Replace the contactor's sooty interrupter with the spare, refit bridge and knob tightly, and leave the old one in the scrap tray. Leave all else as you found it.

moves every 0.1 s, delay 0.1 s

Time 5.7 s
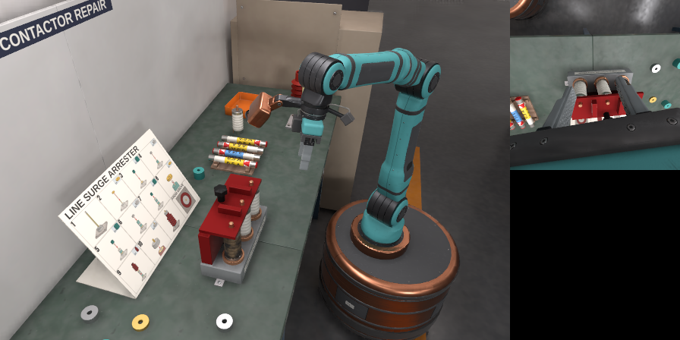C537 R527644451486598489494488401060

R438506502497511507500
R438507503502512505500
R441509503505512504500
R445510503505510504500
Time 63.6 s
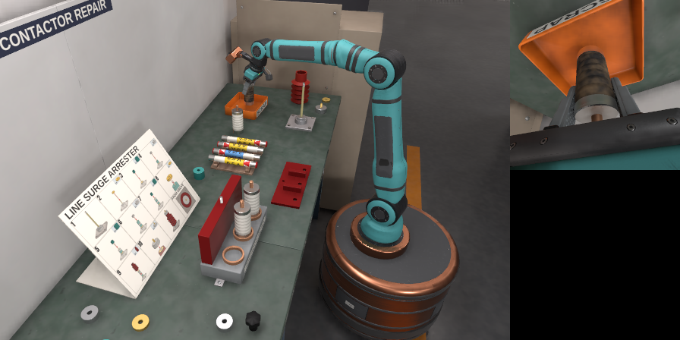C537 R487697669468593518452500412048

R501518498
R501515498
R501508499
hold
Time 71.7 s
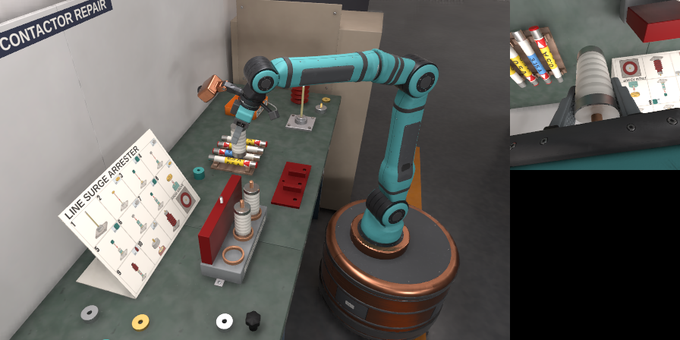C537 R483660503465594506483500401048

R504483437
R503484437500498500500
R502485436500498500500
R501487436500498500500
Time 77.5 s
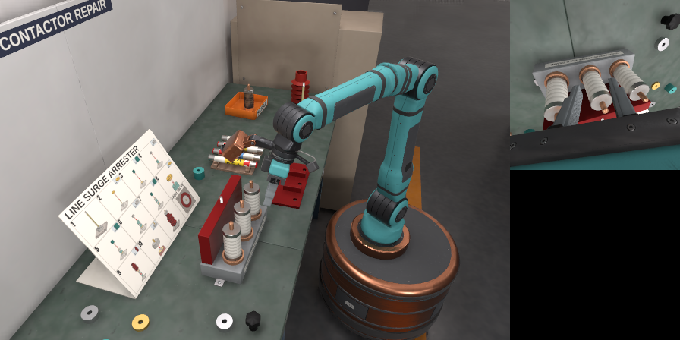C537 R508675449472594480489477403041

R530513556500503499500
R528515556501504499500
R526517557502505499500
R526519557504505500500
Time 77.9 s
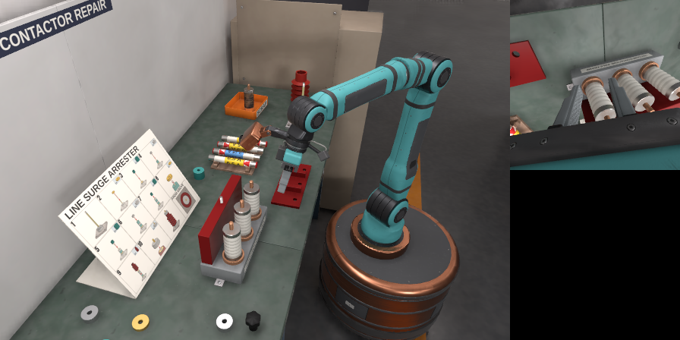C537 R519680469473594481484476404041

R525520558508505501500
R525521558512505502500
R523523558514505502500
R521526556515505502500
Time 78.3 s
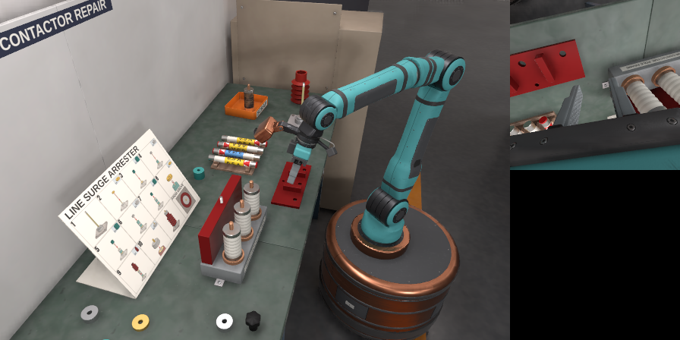C537 R528688490471595492479485403041

R516530549513505502500
R511532540510504502500
R504529526506503501500
R500521514
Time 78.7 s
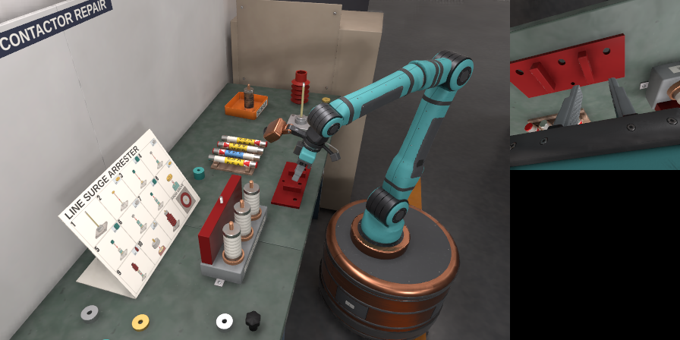C537 R533701508468595507473498404041

R499512505502501500500
hold
hold
hold
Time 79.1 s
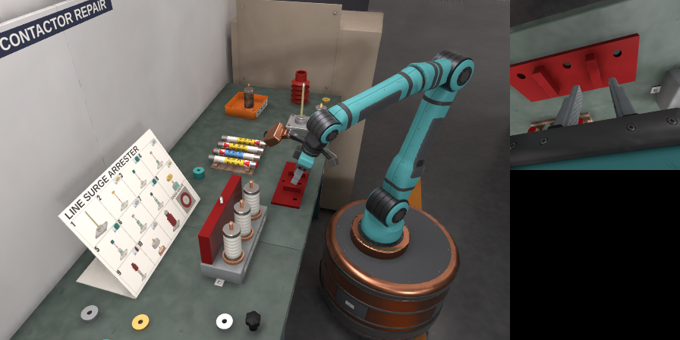C537 R533704510468594509472500404041

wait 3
R500499500
hold
hold
R501499500
hold
hold
R499505501500500500496
R497511501
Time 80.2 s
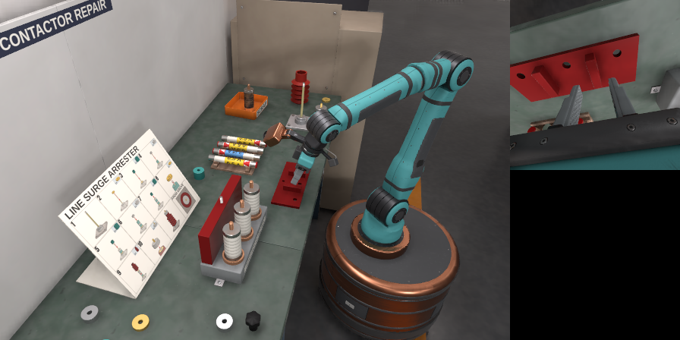C537 R533704509468594509472500404041

R494521502
R492528503
R492526503
R494520502
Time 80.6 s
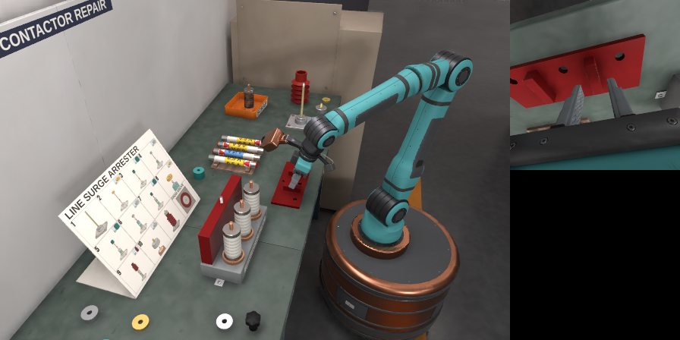C537 R530713510469594509472500404037

R497510501
hold
hold
R501499501500500501464
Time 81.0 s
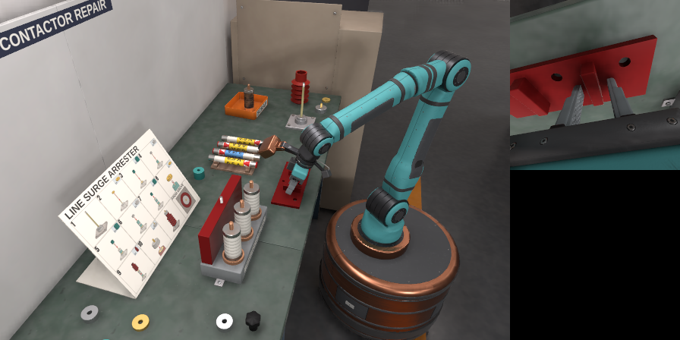C537 R528717510469594509472500404037

hold
hold
R501499500
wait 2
R501492500
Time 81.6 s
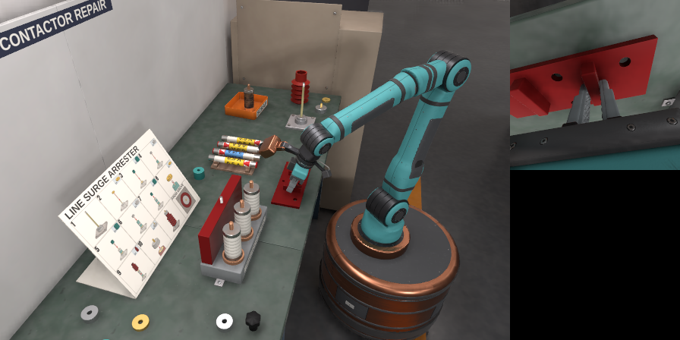C537 R529717511468594509472500404016

R501483499
R501467493500500500500
R500454486
R499445475
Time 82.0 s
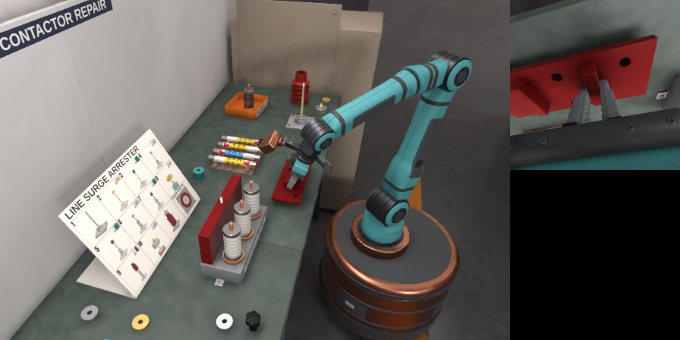C537 R529710509468594509472499404016

R498443468
R497445462
R494447459
R491450457
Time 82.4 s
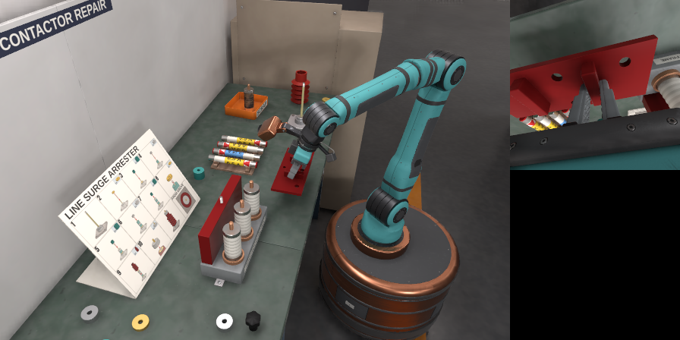C537 R528690497468594509472500404016

R487453455
R482457454
R477460454
R471465454
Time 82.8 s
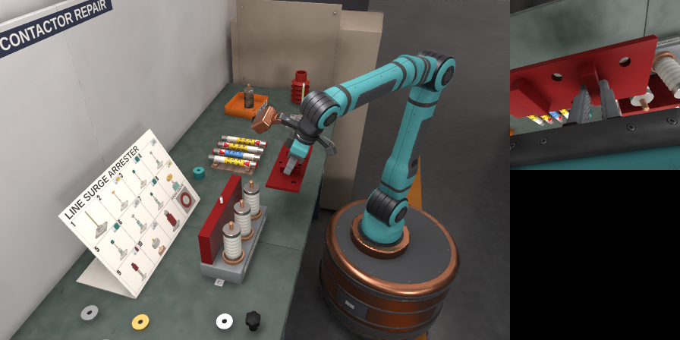C537 R522674481468594509472500404016

R466470454
R461475455
R458479457
R455483458
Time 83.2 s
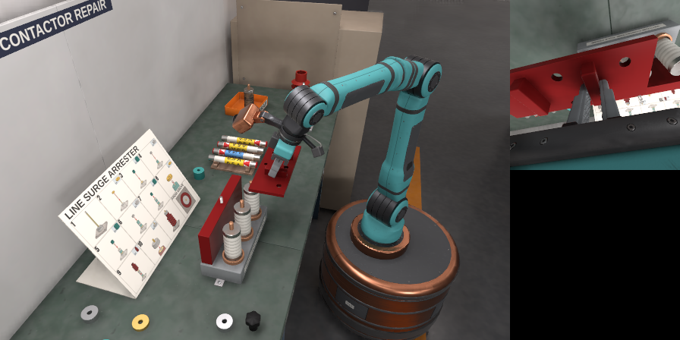C537 R507663462468594509472500404016

R453487459
R452493460
R453499462
R459508467
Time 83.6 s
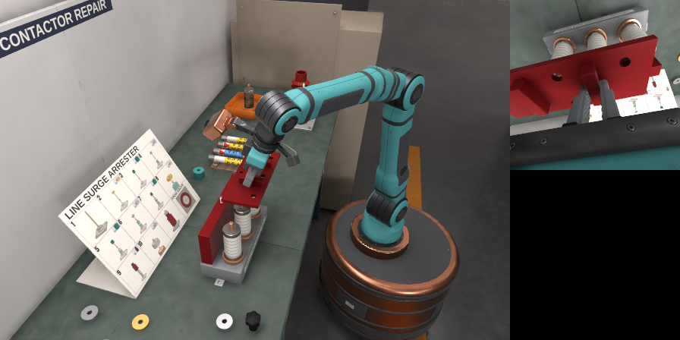C537 R491660448468594509472500404016

R467514474
R480517485
R490515493
R498509499
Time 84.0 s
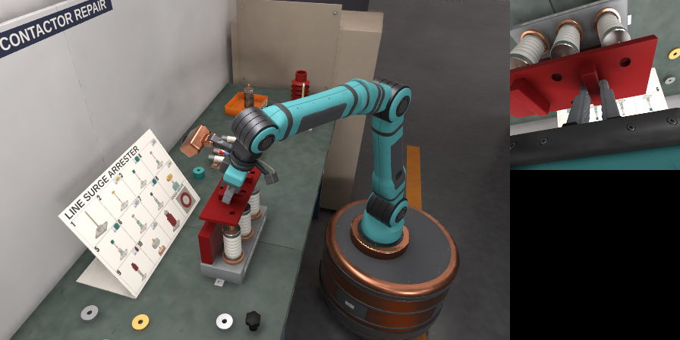C537 R480666439468594509472499404016

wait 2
R501497501
hold
R501498501501500500500
R501501502502500501500
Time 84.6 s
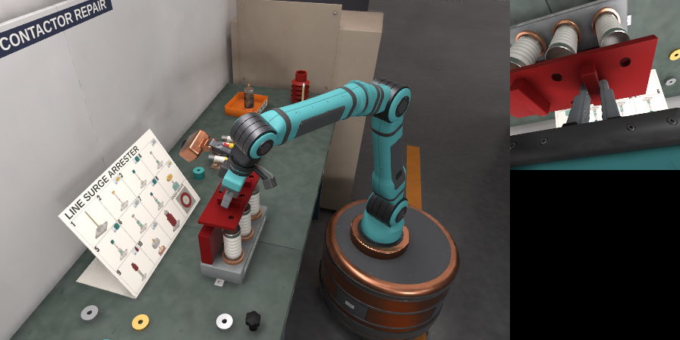C537 R479669438468594509472499404016

R501504502
R501507502502500500500
R501509502
R501510502
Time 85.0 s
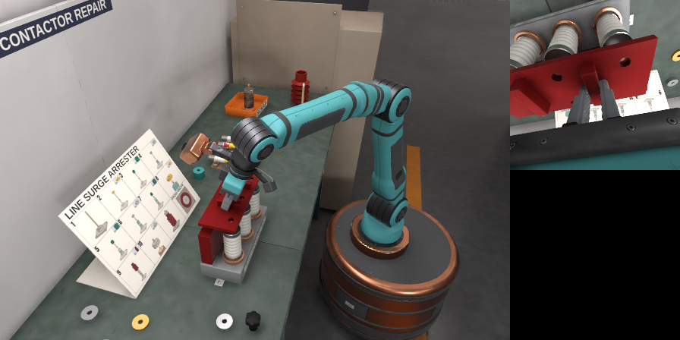C537 R479671439467594510472501404016

R501510501
R502508501
R502507501
R502504501
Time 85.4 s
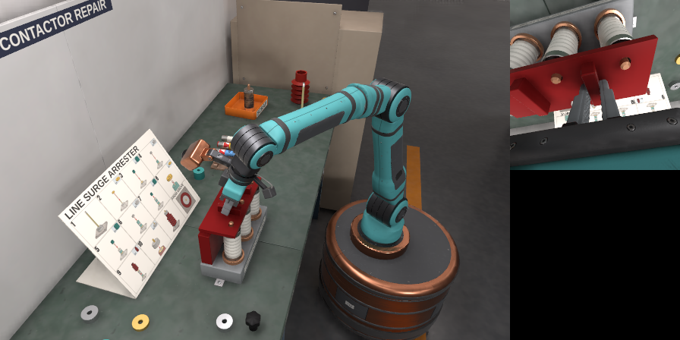C537 R479676439468594510472501404016

hold
hold
hold
R500500501500500500516
hold
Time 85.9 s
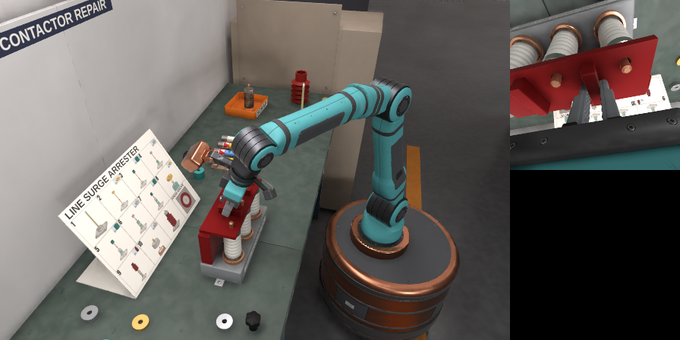C537 R479677439468594510472501404016

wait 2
R501498501
R503492501
R506484499
R511475495500498500500
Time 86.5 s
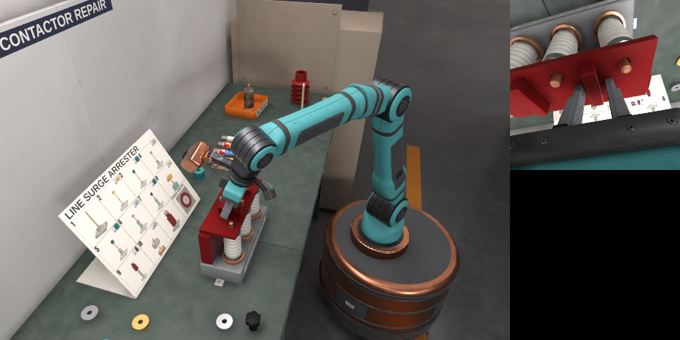C537 R479676438468594510472501404032

R515470489500494498526
R519473475497488496500
R521482461493483495500
R521496447488477496500
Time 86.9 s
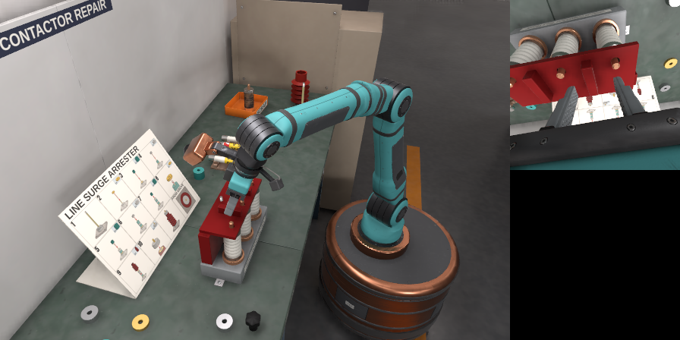C537 R485666432470595505482500402058

R519508438486473498500
R516520436487471501500
R513528438492470504500
R511534442500470503500
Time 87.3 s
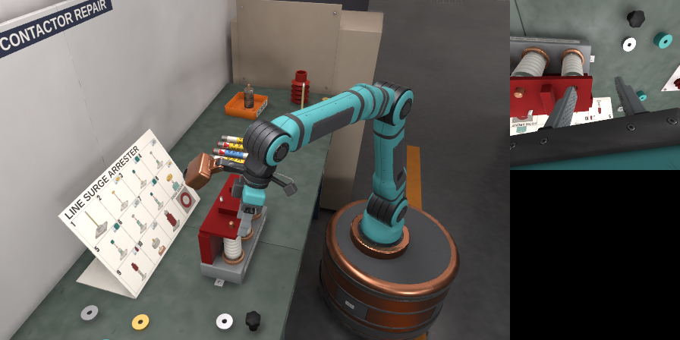C537 R490669413474595485510487401058

R511538446508470500500
R510543450515471495500
R510546456519473491500
R509548463518476488500
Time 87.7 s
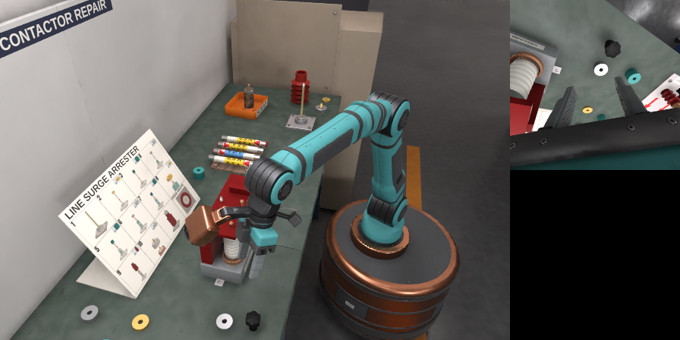C537 R495685390482597485550496414058

R508547471515479487500
R506538482509485489500
R503526492504491493500
R502512499501496497500
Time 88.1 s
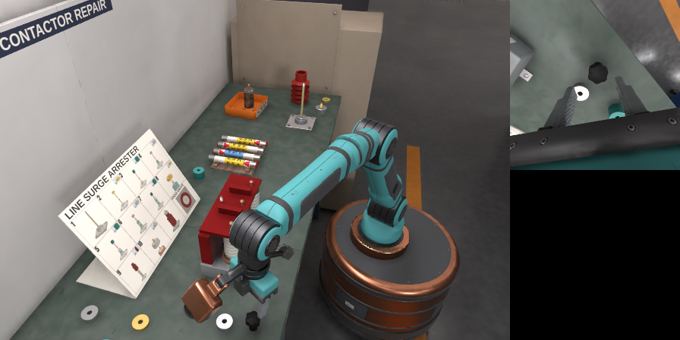C537 R497701380499600500570501428058

hold
hold
hold
hold
hold
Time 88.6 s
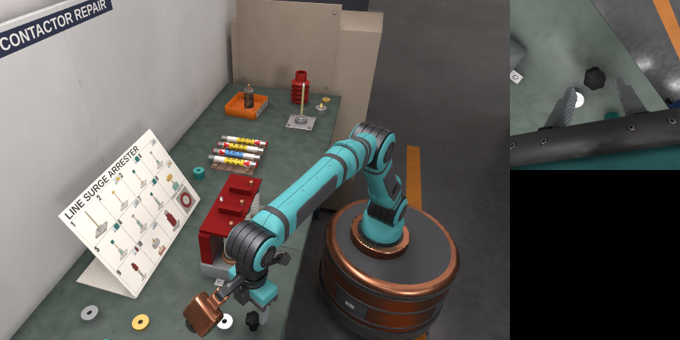C537 R497704380500600501571500430058

hold
R501498502
hold
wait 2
R500502501499500500496
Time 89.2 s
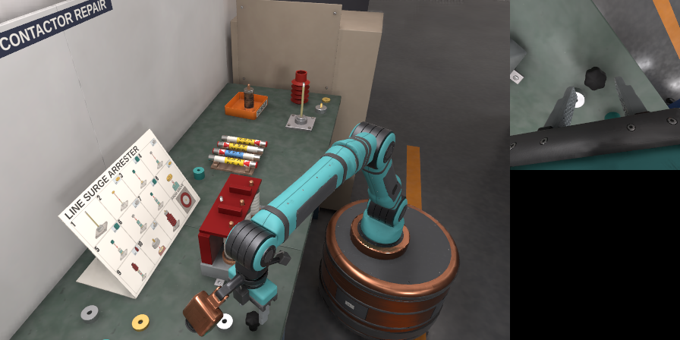C537 R497704380500600500571500430058

R500508501
R501517501
R501523501
R501522501
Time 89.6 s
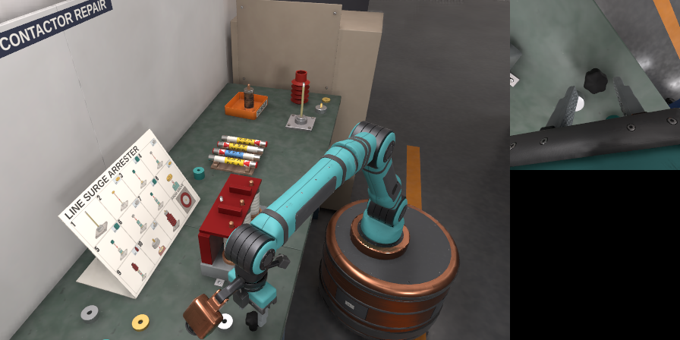C537 R497708380500600500571500430054

R501516501
hold
R501501501
hold
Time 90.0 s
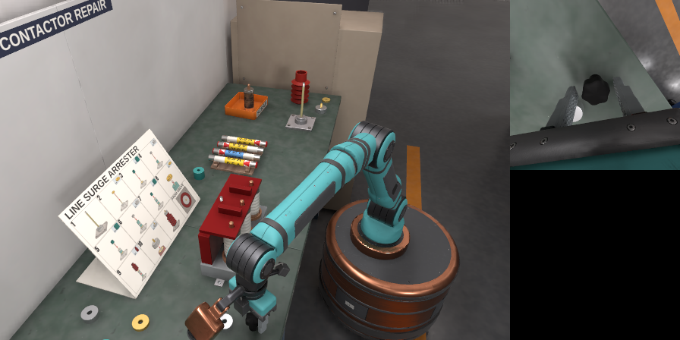C537 R497714380500600500571500430054

R501499501500500500460
R501499501500500500460
R501498501500500500460
R501498501500500500490
R501498501500500500490
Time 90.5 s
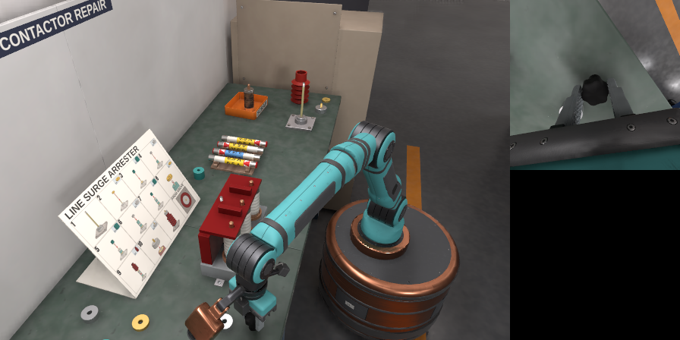C537 R497714380500600500571500430036

R501498501500500501490
hold
hold
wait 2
R501492501500499500500
